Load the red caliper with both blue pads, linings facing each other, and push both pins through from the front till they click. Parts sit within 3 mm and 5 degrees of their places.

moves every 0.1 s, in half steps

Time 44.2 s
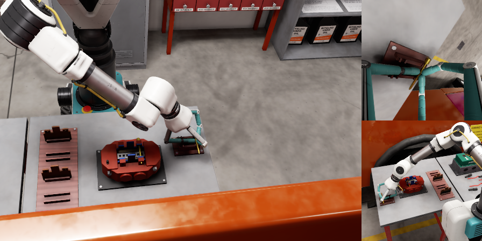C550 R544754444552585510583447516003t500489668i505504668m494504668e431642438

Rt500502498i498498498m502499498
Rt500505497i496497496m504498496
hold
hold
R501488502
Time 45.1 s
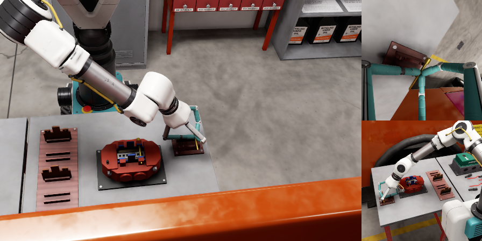C550 R541749445553584510583446516002t500490666i505503667m494503667e428638439

R401432526504500482500
R376444526504500478500
R362458520506500477500
R356476509506500477500
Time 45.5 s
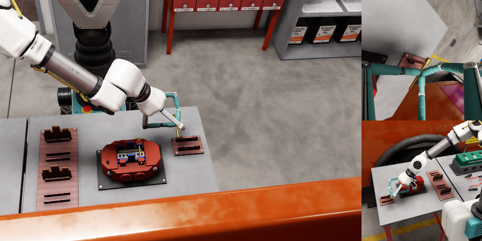C550 R524739449562578511577437514002t500490666i505503667m494503667e405631436

R353492499506498477500
R354504492506498477500e272616498
R359510487506500477500
R373514480504500482500
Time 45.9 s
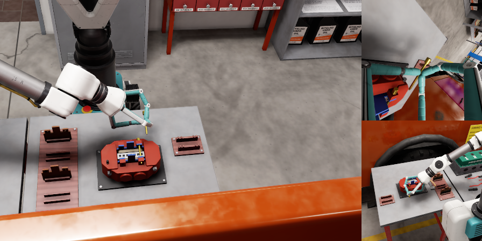C550 R501738448572568514567427512002t500490666i505503667m494503667e370645435

R394518474503500487500
R425516471
R452512477
R476506488
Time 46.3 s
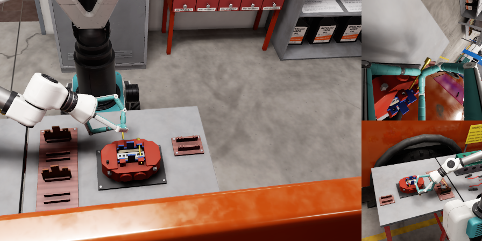C550 R486740444576564514563423512002t500490666i505503667m494503667e350659441

hold
hold
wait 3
R503496501
hold
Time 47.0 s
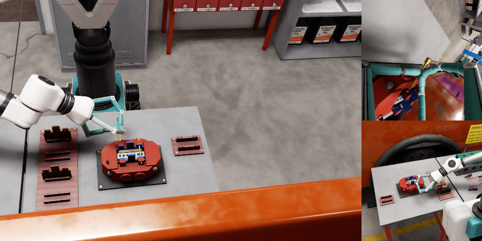C550 R485741443575564515563423511002t500490666i505503667m494503667e348660442

hold
R503496496500498500500
R505496493500494500500
R505498488
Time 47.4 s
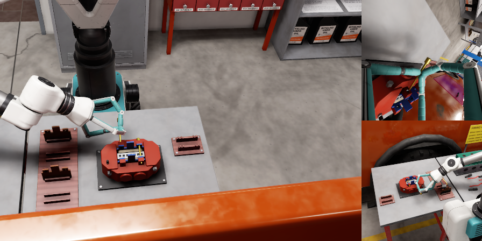C550 R485740442575564516563423513002t500490666i505503667m494503667e348660442

R506498486
R507498483
R506498481
R508498480
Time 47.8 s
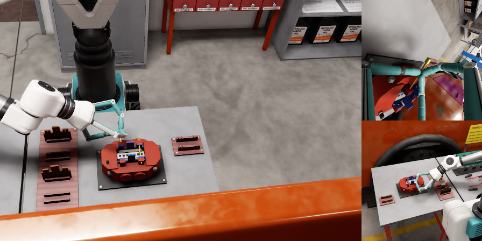C550 R486740439575564517563423513002t500490666i505503667m495503667e349662441

R505498479
R504498487
hold
hold
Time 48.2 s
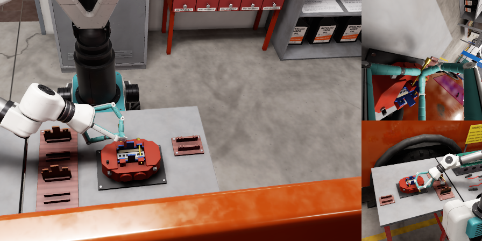C550 R486740436575564517563423513002t500490666i505503667m495503667e350663441

hold
R503498501
R502498499t500500499i500499498m500500499
Rt500494500i507503499m494503500
R501498502t500491501i511506501m489506501
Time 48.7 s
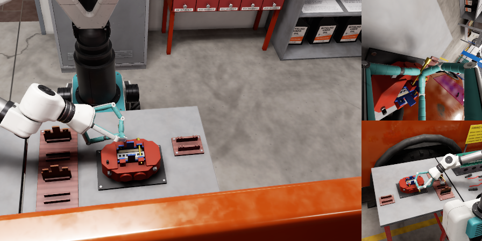C550 R486740436575564517563423513003t500489666i505504667m494504666e350663441

R497498511t500492501i511506501
R494498523498500501500i506503501
R490498541494502510500i502501500m498501500
R491496556490504521500
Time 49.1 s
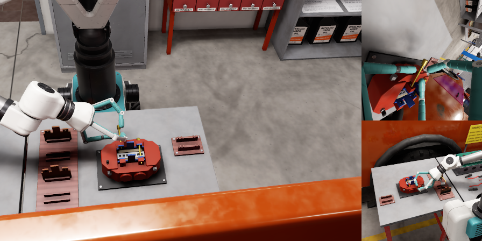C550 R485741439574565516563424513026t500480667i517509667m484510667e349661441

R496494563489504526500e564368489
R505492558489504526500e579364491
R513494538490504521500e572408492
R522492516e553448493
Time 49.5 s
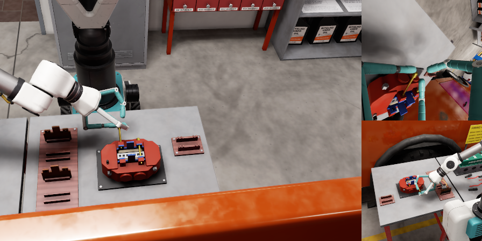C550 R485740447566575510573434516026t500480667i517510667m483510667e361639440

R520494494494502505500e529486494
R515494481494500501500e507502496
R510496475492500497500e499506498
R508496471490500498500e497504499
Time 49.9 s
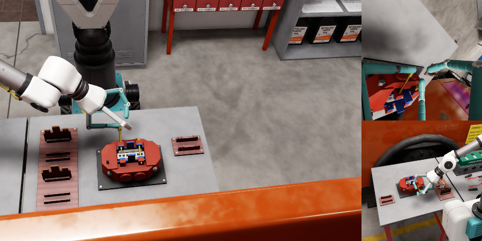C550 R487740445564576507575436518026t500480667i517510667m483510667e366636439

R507496470489500497500e500502500
R509494469487500497500e502504499
R509494464487500497500e497504499
R510496463488500499500t500499501
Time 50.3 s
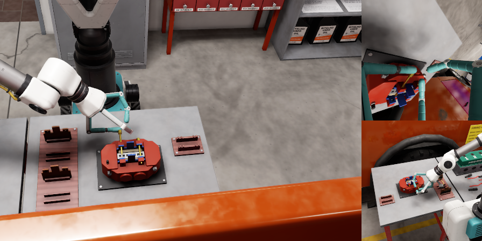C550 R488740440565576502574436522026t500481667i517510667m483510667e367635439

R511496461490500498500
R510496463493500499500
R509496461t500499501
R509496461497498499500
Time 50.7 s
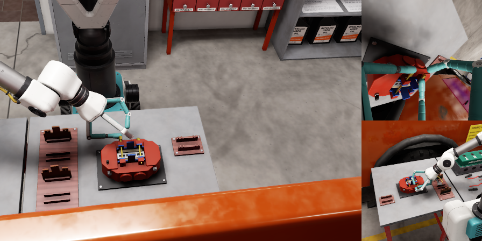C550 R489739434565576499574437524026t500480667i517510667m483510667e368635439

R510498463
R509498469
R509496473
Rt500498502
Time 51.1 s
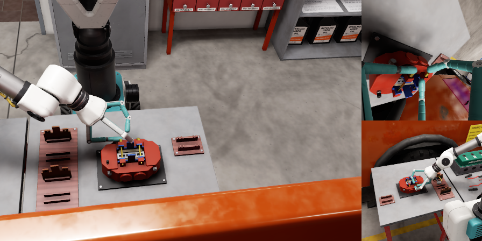C550 R489740432565576499574437524025t500482666i517510667m483510667e367638438

hold
Rt500497503
Rt500496503
hold
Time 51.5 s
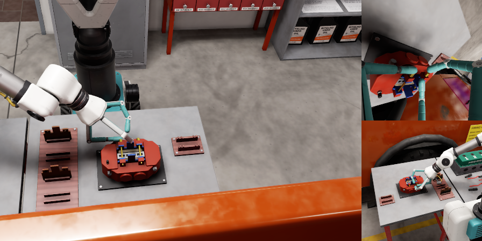C550 R489740432565576499574437523025t500483667i517510667m483510667e367638438

R510494479t500490503i504503500m495503500
R508492489t500483502i508505500m492505500
R504486503t500482502
R497476524497496504500t500483503
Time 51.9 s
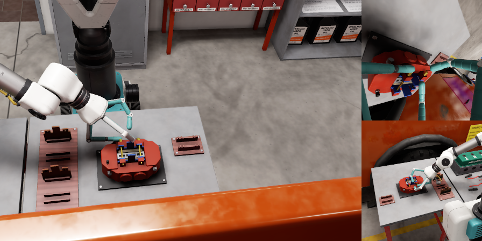C550 R490739432566576498574437523041t500474666i524514667m476514667e368636438

R491454536497496508500t500486503
R494420546497496515500
R499400541495498521500t500500499
R501398533495498521500t500503498
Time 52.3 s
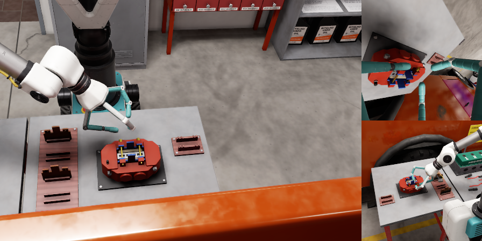C550 R489729437561579497577442526047t500467669i525514667m475515667e371622444

R501416524498498517500t500504498
R500438518
R499462512
R499480507500500500500
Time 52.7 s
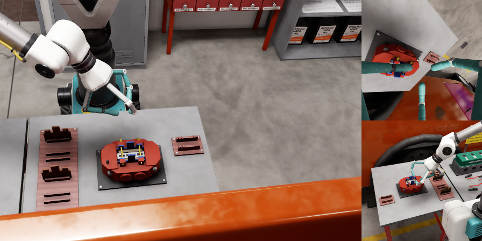C550 R488718440555584497581448527045t500471667i525514667m475515667e371612449

hold
hold
hold
hold
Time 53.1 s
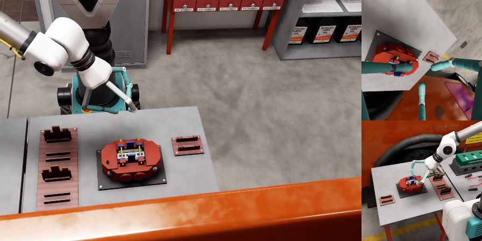C550 R488717441555583497581448527045t500471667i525514667m475515667e371612450

hold
hold
hold
hold
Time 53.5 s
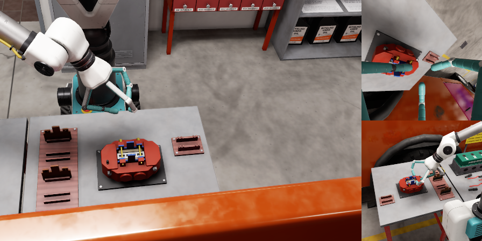C550 R488717441555583497581448527045t500471667i525514667m475515667e371612450

hold
hold
hold
hold
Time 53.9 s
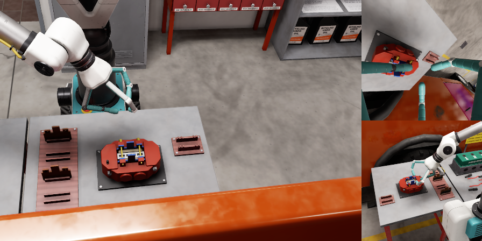C550 R488717441555583497581448527045t500471667i525514667m475515667e371612450

done
